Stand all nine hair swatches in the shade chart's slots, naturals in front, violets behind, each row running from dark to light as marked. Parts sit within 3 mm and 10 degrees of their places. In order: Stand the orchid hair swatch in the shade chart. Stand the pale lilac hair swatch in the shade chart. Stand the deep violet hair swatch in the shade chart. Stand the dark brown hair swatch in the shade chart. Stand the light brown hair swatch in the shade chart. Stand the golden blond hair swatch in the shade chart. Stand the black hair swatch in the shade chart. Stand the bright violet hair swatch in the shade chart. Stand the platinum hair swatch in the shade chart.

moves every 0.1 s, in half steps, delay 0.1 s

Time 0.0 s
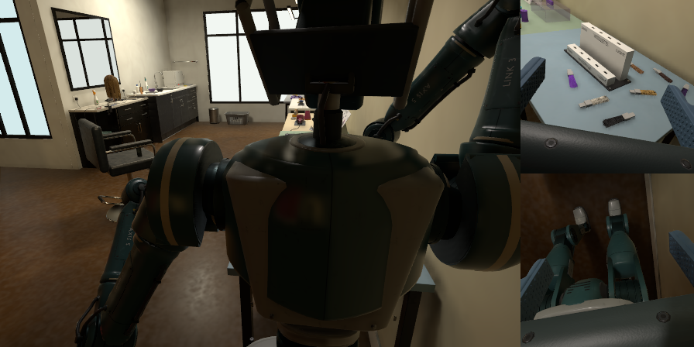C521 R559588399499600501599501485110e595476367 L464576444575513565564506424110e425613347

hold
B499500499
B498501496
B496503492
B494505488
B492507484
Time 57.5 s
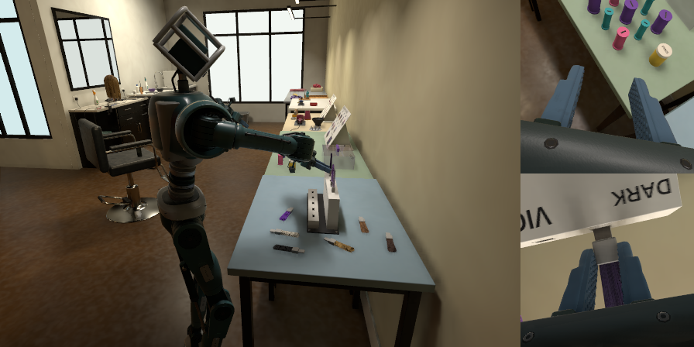C521 R573611550589544485517500599021e530566487 L475586671558562553568500426044e383595633

hold
R502506499
R500510500
R500512500
R500512500
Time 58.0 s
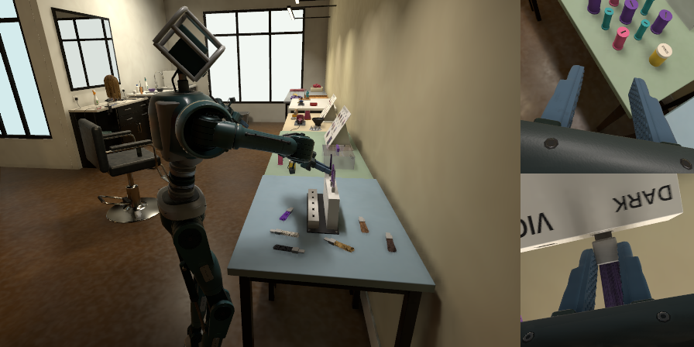C521 R573612550589544485517500599021e530567487 L475586671558562553568500426044e383595633

R500510500
R501504502500500500517
hold
hold
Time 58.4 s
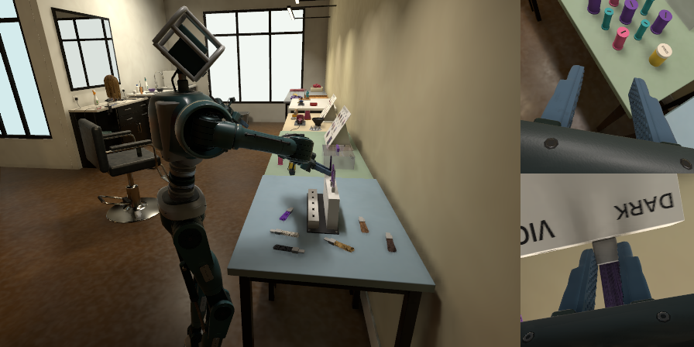C521 R573614550589543485517500599025e529568488 L475586671558562553568500426044e383595633

R502500499
hold
hold
R500500500
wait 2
R485488500
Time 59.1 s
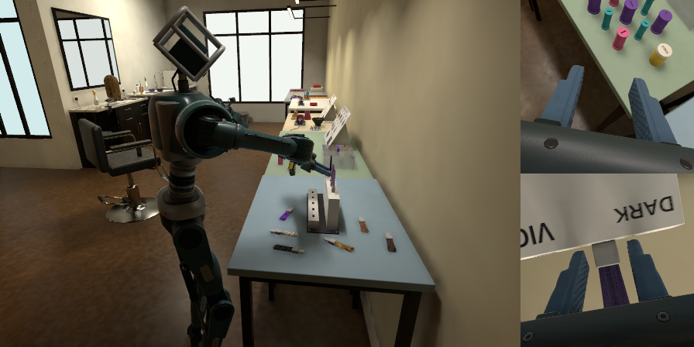C521 R573614550589544485517500599038e529568488 L475586671558562553568500426044e383595633

R472472502502500499506
R463444495509504505500
R460422485518508510500e512464477
R478412470528510514500
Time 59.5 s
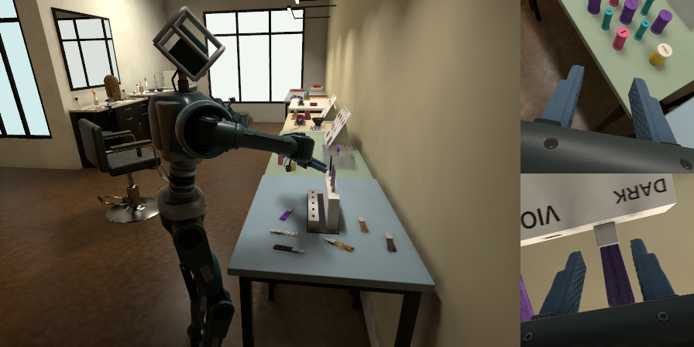C521 R568607550588545485518497598044e530566486 L475586671558562553568500426044e383595633

R500414456534514518500
R523426444539520520500
R539444434542524521500
R548466430544524520500
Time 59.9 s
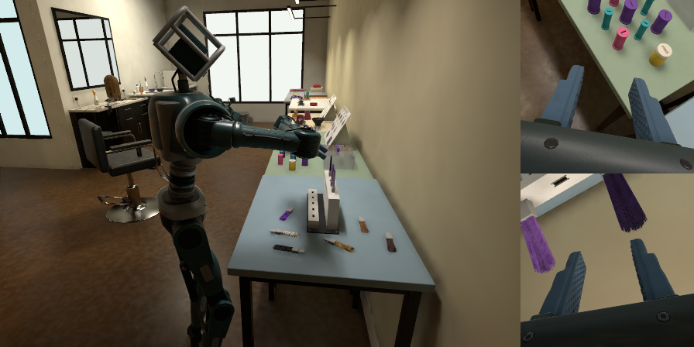C521 R567589541580559490530476592044e532559473 L475586671558562553568500426044e383595633

R553486428544526520500
R556504429544528520500
R556516429543530518500
R554528430541530519500
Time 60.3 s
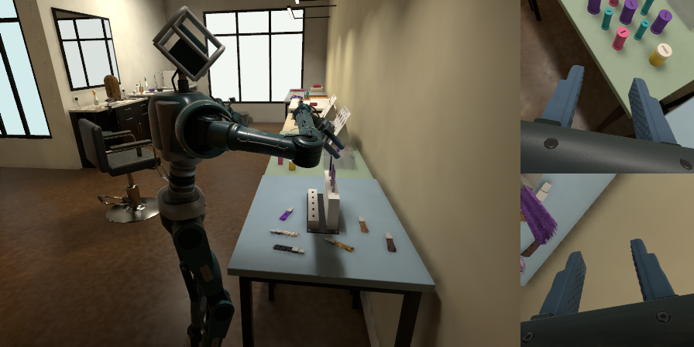C521 R579585525569573497552453571044e530560454 L475586671558562553568500426044e383595633

R554536430541530519500
R552542431541530519500
R548548432539530520500
R544552432539530520500e475510459
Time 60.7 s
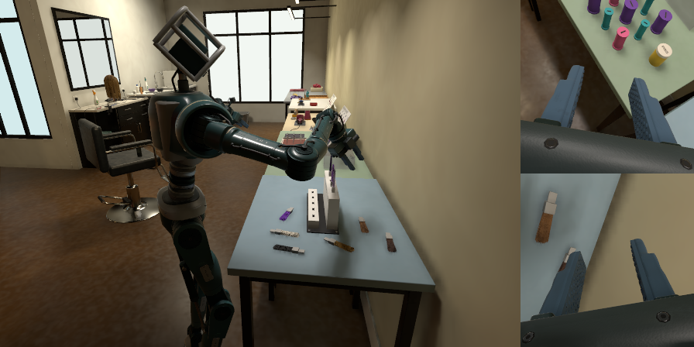C521 R591592509558581508573444539044e524564441 L475586671558562553568500426044e383595633

R540554434538532520500e477506464
R536558433538532520500e478512470
R532562435538530520500
R528564435537530523500
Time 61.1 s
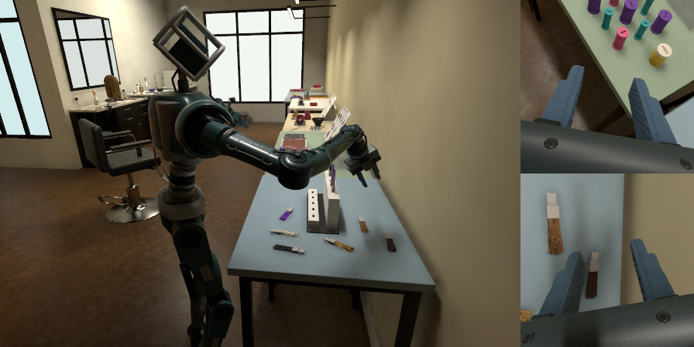C521 R600604494548585520587450504044e519566433 L475586671558562553568500426044e383595633

R524568437537530523500
R522572442535530524500
R517576446536530526500
R515580456534528526500
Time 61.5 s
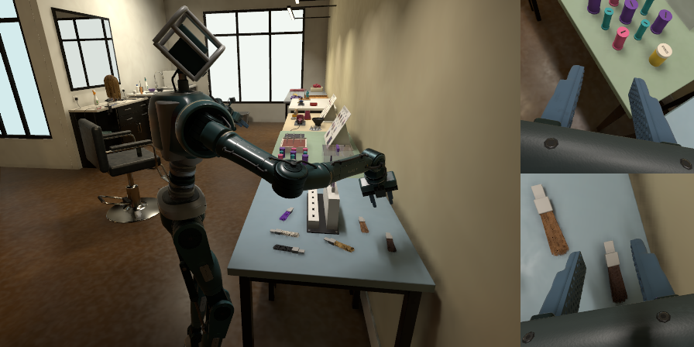C521 R605619479539585534591470471044e515571431 L475586671558562553568500426044e383595633

R514580467530524524500
R512568482523518518500
R508554494515512513500
R504536500508508507500
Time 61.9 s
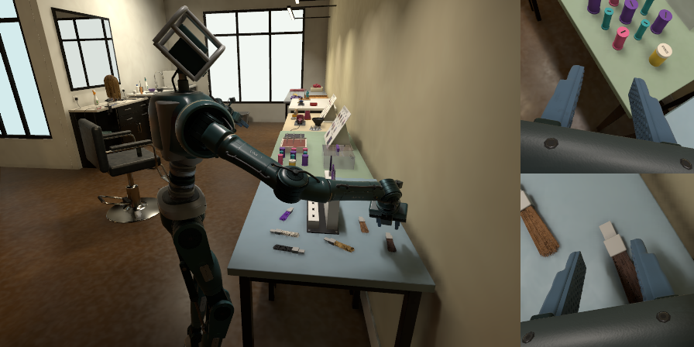C521 R608637471532582547587495450044e517578439 L475586671558562553568500426044e383595633

R503524503
R503512501
hold
hold
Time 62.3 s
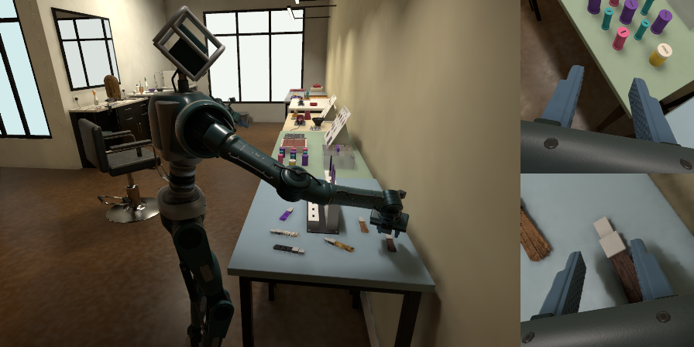C521 R609643472530581549585500447044e519580445 L475586671558562553568500426044e383595633

hold
hold
R502508499498498501500
R506516499
R511520504
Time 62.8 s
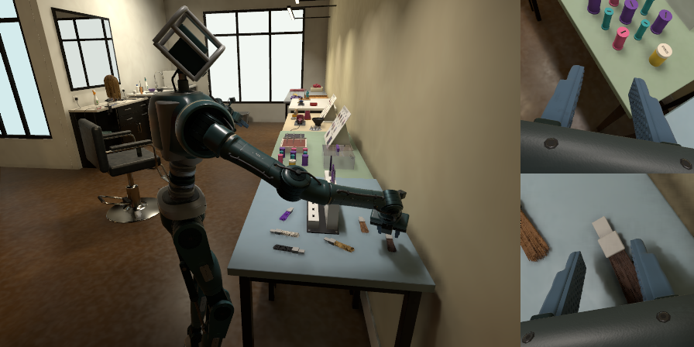C521 R609643472530582549585500448044e520580446 L475586671558562553568500426044e383595633

R510522507500498500500
R507518506
R503510503499500498466
R503504501
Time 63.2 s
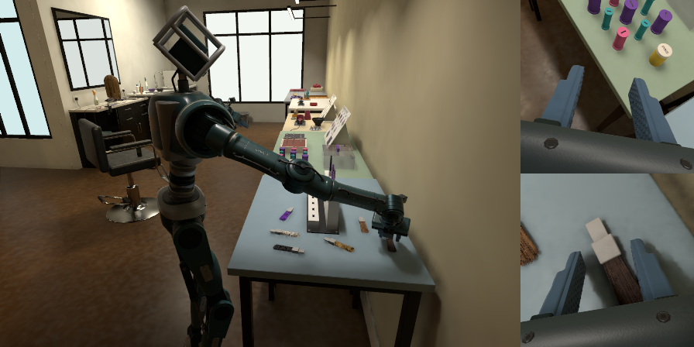C521 R610648473529582549586500449044e524578456 L475586671558562553568500426044e383595633

hold
R501500502
hold
hold
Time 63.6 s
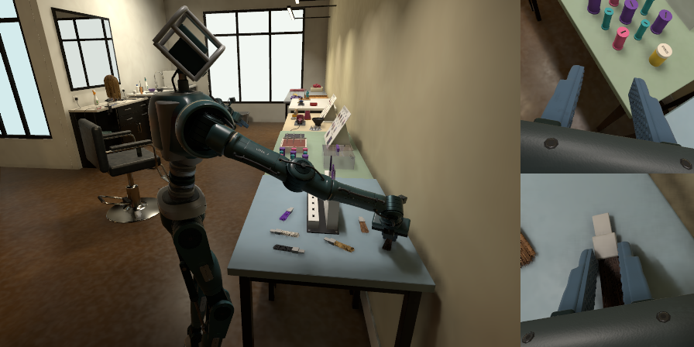C521 R611648473530582549586499449021e524578456 L475586671558562553568500426044e383595633

R500496500
R500488500
R496464506497496499500
R494440516498492495500
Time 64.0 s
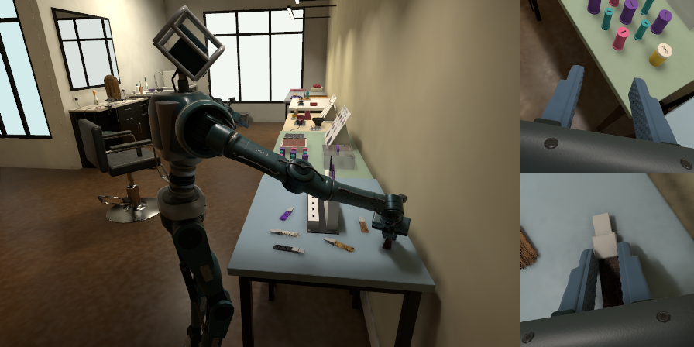C521 R611647473530582549586499449021e524579454 L475586671558562553568500426044e383595633

R486420533497482488500
R480406548497472479500e480482437
R474404560496466476500e483476446
R470410564494464472500
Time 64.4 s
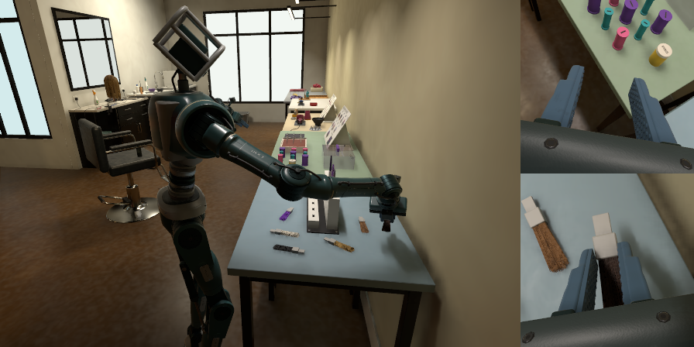C521 R609630480531581550591489460021e518577440 L475586671558562553568500426044e383595633

R466412566493464470500
R463416565491466469500
R459420565488466468500
R454424563486466465500
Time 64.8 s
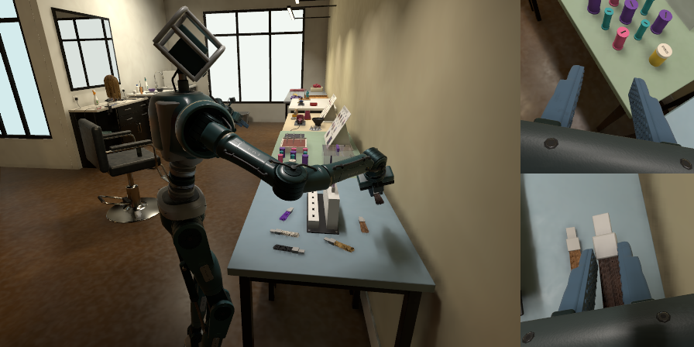C521 R602610494535577554593466487021e516573432 L475586671558562553568500426044e383595633

R447430559485468463500
R441434555483468462500
R438442552478470460500
R435450551473472459500
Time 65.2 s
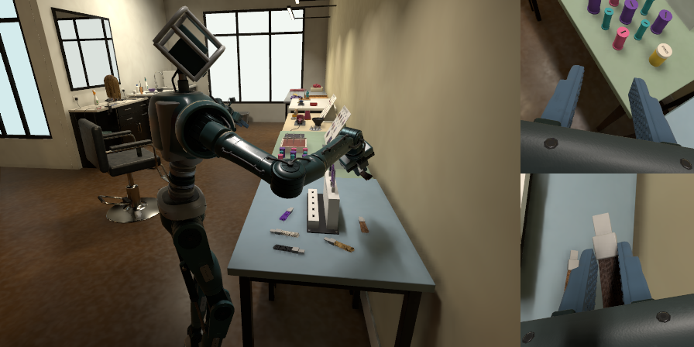C521 R590594508543572554580441515021e514569427 L475586671558562553568500426044e383595634

R433460552469474459500
R431472551466476458500
R433490550462480460500
R436506548456482461500
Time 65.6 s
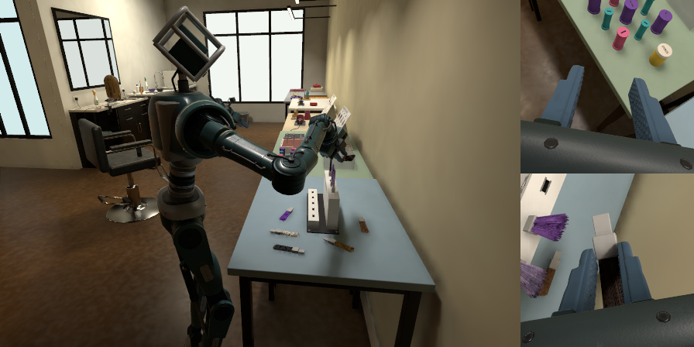C521 R575585519556569547552427545021e515567428 L475586671558562553568500426044e383595634

R443524550453486464500
R450542549450488468500
R458558547449492470500
R464570547451494474500
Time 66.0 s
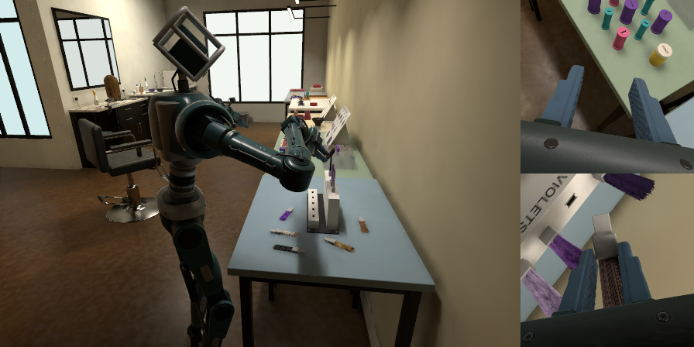C521 R562590531570566529526439575021e522571442 L475586671558562553568500426044e383595634

R470578544451496478500e520526598
R476586539451500483500
R482590534452502486500
R487590530454502490500
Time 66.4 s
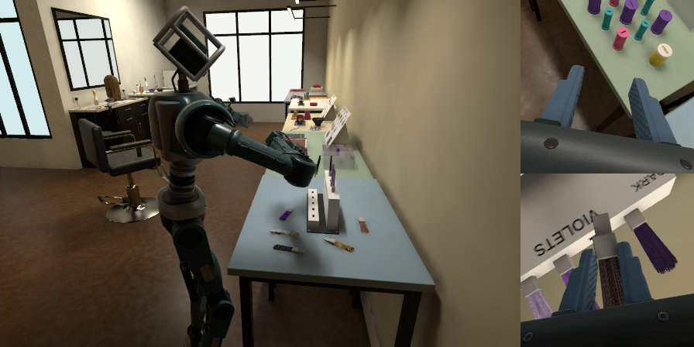C521 R555608540580560507516468593021e526577464 L475586671558562553568500426044e383595633

R493576523462502493500
R498562514470502496500
R501544506481500497500
R503526501493500499500
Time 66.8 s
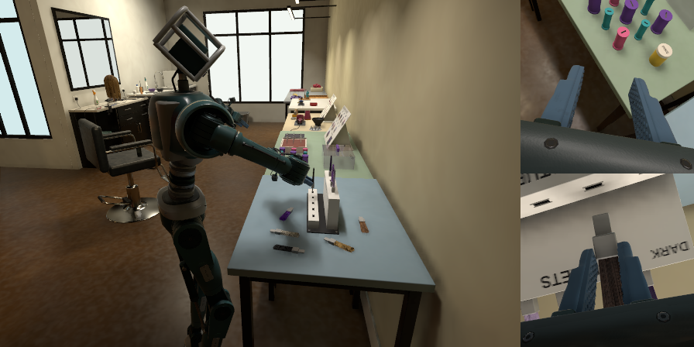C521 R553625545583554488517497599021e524584481 L475586671558562553568500426044e383595633

R502512499
hold
hold
R500500500
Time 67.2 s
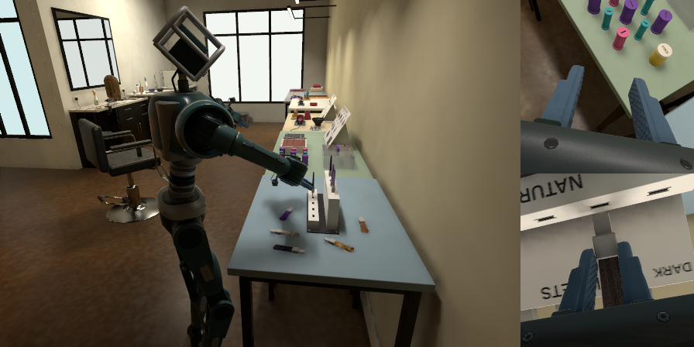C521 R554629546584553486517500599021e523585482 L475586671558562553568500426044e383595633

hold
R500504500
R503508501
R503510501
R501510502
R503512501
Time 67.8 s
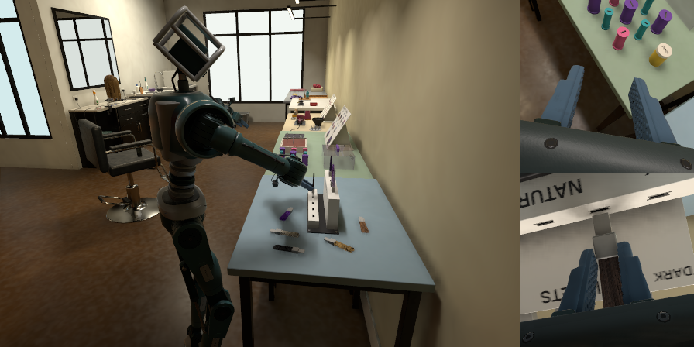C521 R554630546584553486517500599021e523585482 L475586671558562553568500426044e383595633

R504514500
R504516500
R503514501
R501508502
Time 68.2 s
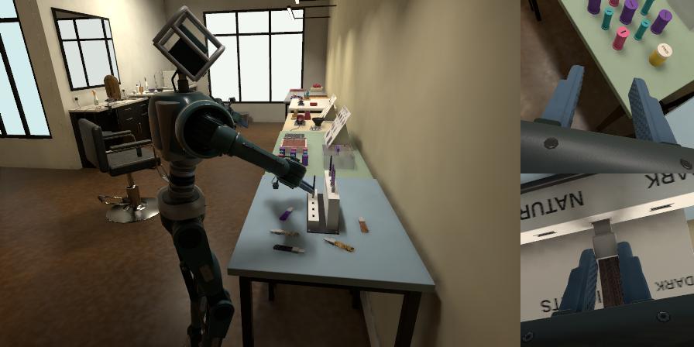C521 R555633546583553486517500599021e522587482 L475586671558562553568500426044e383595633

R501504502
hold
hold
R500506500
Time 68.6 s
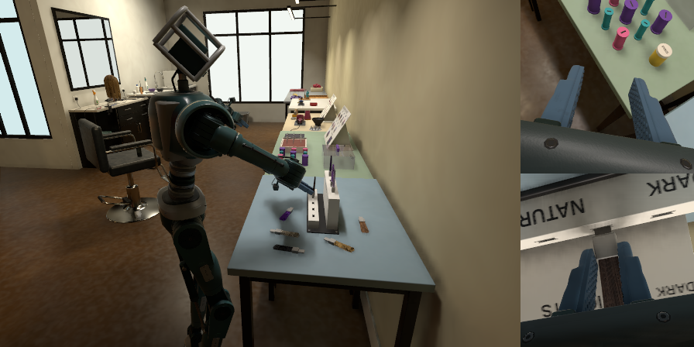C521 R555635546584553485517501599021e522587483 L475586671558562553568500426044e383595633

R500510500500500500500
R500512500
R500510500
R500508500
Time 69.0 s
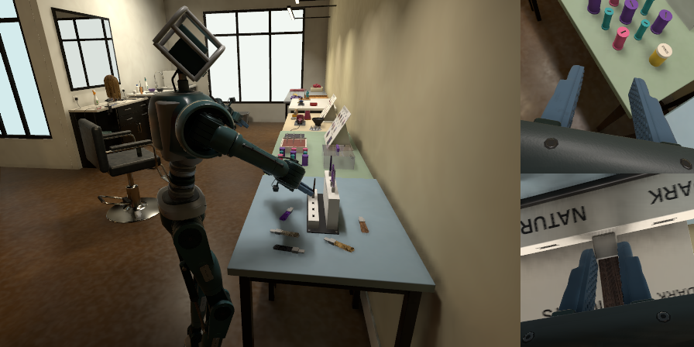C521 R555636546584553485517501599021e521588483 L475586671558562553568500426044e383595633

R500510500499500503517
hold
hold
hold
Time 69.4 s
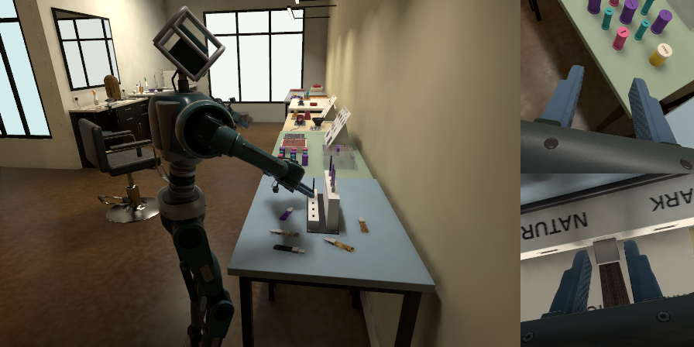C521 R555638546583553485517501599037e521588483 L475586671558562553568500426044e383595633

hold
hold
hold
R489486500
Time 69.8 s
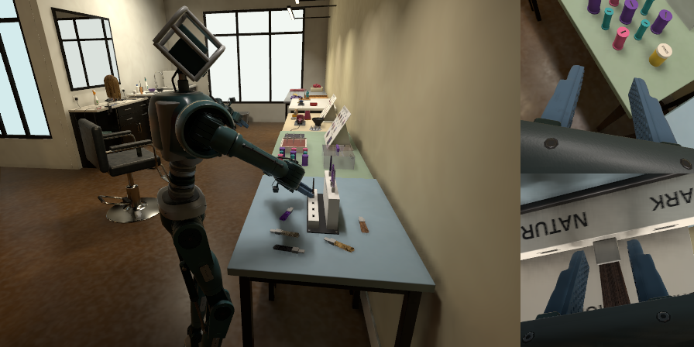C521 R555637546583553485517501599038e521588483 L475586671558562553568500426044e383595633

R477468502503500501506
R468440501511502506500
R466416498522504510500
R481402491528506514500
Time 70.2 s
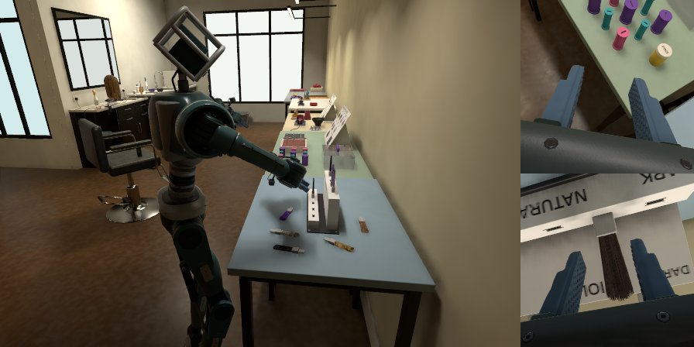C521 R549627546581557488518495598044e522587482 L475586671558562553568500426044e383595633

R496398486532508517500
R513398481534510518500
R527402477535512519500
R536412473537514523500
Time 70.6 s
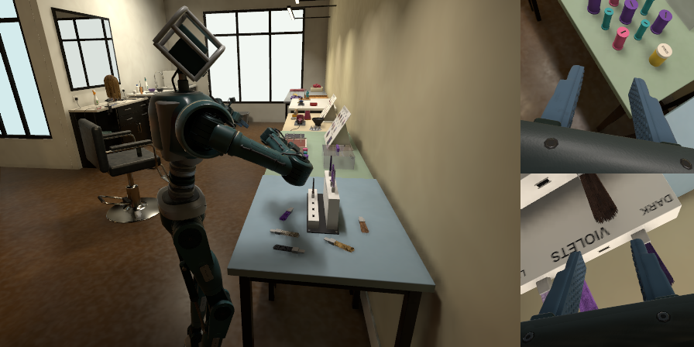C521 R549605543573568499526474593044e526581473 L475586671558562553568500426044e383595633

R545420469537516525500e507470447
R554432465537518525500
R560446462540520526500
R564464458540524530500
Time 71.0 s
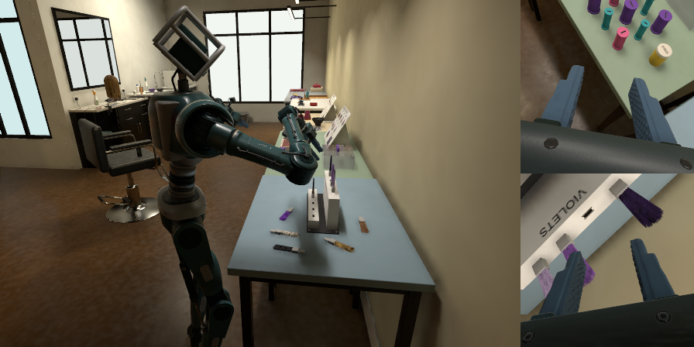C521 R560588536559579513544455577044e527575462 L475586671558562553568500426044e383595633

R568478456539526533500
R569494454537528534500
R566510453535530535500
R564528452533530534500
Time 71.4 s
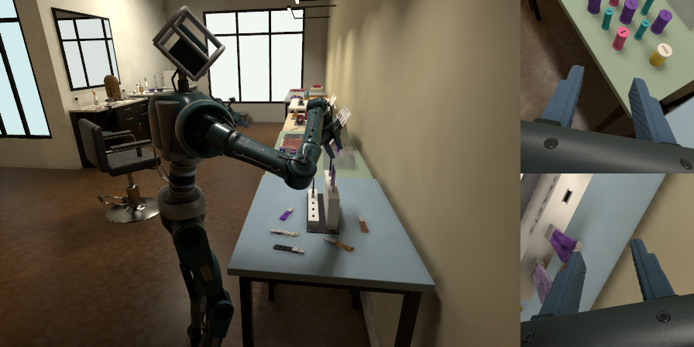C521 R575584525542587527570450551044e525574453 L475586671558562553568500426044e383595633

R559544451528530533500
R553558452526530534500
R545572454524530533500
R537584455520528530500
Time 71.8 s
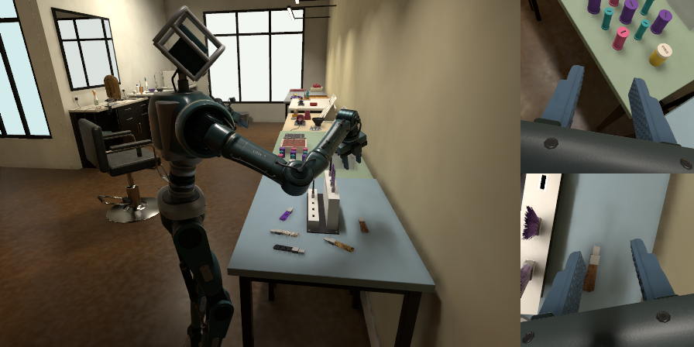C521 R587595514526588539591464522044e522578449 L475586671558562553568500426044e383595633

R531592457518526529500
R525598463512526527500
R519602469510524526500
R515602476511522524500
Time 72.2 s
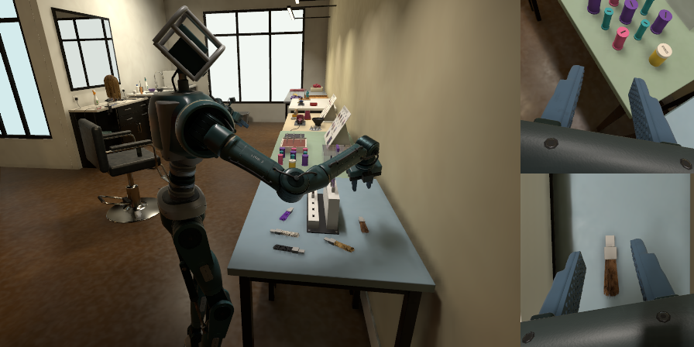C521 R594616505515588546599484499044e519583449 L475586671558562553568500426044e383595633

R512600482510520522500
R508588490505514515500
R506570499502508510500
R503548503
